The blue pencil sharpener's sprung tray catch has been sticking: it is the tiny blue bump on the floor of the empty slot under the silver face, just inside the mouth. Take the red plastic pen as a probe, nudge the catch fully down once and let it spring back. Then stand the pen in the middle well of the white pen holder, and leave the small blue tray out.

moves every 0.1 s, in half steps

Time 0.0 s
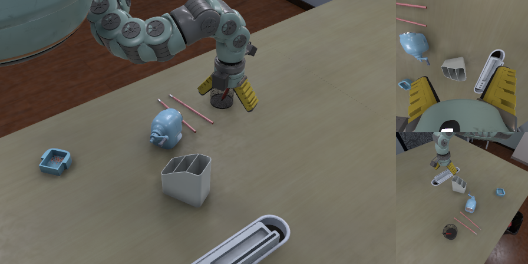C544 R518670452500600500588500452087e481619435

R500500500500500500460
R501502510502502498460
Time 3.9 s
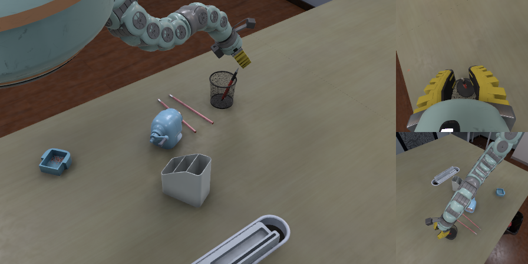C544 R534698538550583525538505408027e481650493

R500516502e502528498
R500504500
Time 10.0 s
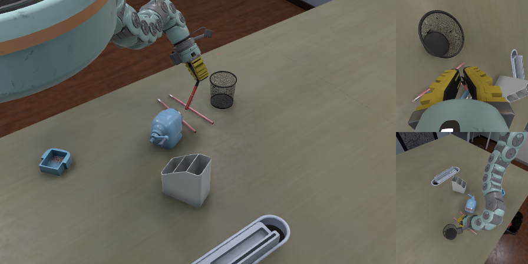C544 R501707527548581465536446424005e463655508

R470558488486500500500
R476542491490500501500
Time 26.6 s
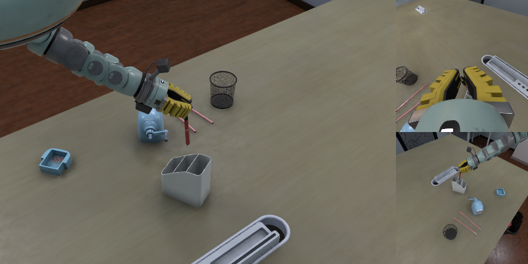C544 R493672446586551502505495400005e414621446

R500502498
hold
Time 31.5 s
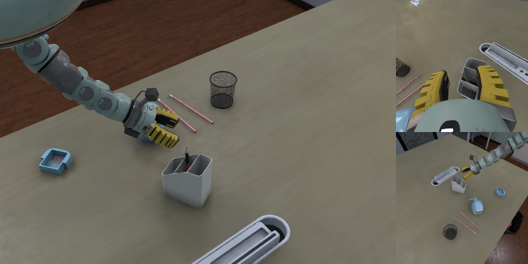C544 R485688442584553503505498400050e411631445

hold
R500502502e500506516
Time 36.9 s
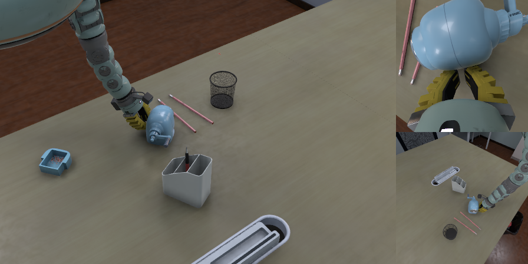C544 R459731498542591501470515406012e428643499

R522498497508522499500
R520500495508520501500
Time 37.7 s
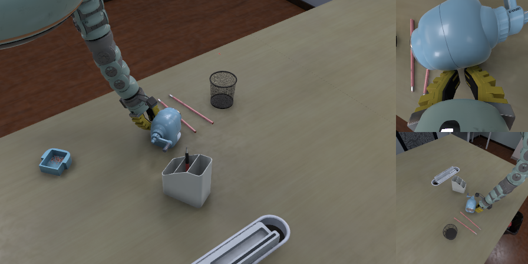C544 R464730497543590500455521414012e430643498

R487494506
R475484512500500500540
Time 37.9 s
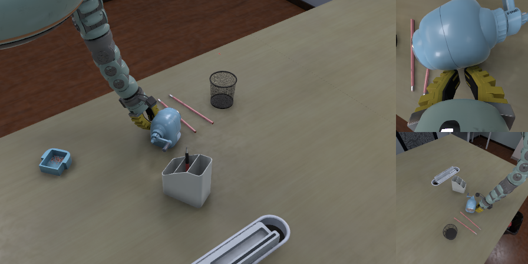C544 R463730498543590500455521413011e430643499

R470466518
R474450514
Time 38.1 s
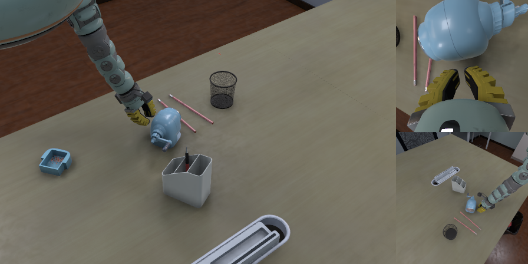C544 R460726500543590500455522414011e425640500

R476436514
R475430512
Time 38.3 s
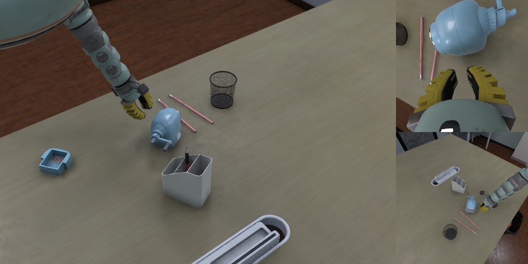C544 R458719501542591500454522414026e419636500

R477432511
R483446507498500500500
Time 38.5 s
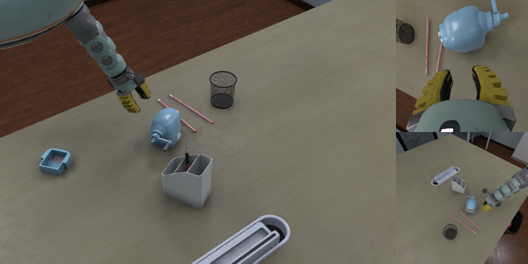C544 R455712502542591500454522414043e413630501

R488464502
R496482501
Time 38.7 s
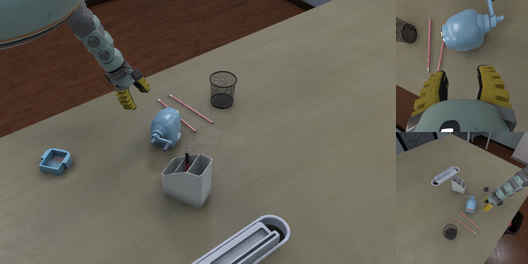C544 R455710502542591500454521414053e411627501

R498494500
hold
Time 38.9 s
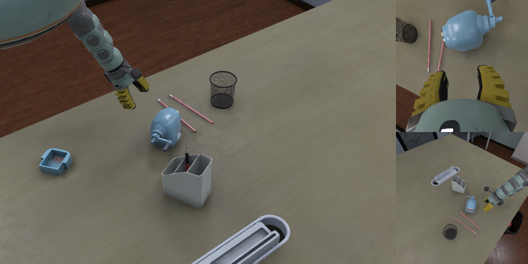C544 R454709502542591500454521413053e411626501

hold
hold
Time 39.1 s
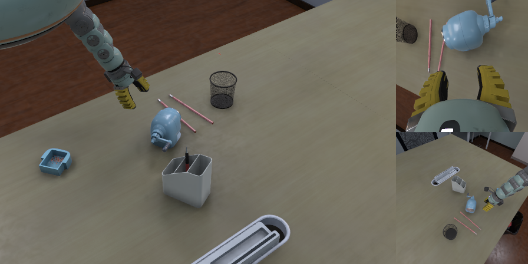C544 R454709502542591500454521414053e411626501

hold
hold
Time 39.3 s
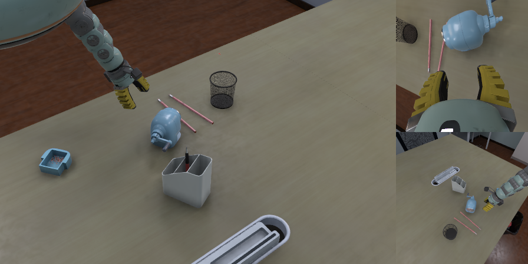C544 R454709502542591500454521413053e411626501

hold
hold
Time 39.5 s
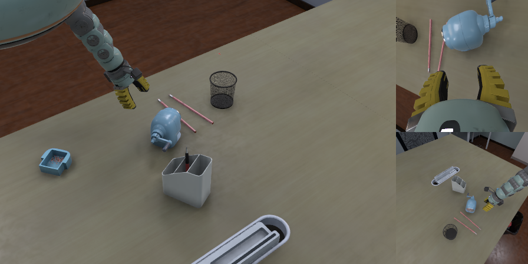C544 R454709502542591500454521414053e411626502

hold
hold
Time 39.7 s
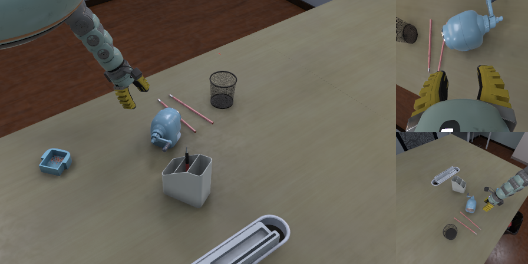C544 R454709502542591500454521414053e411626502

done
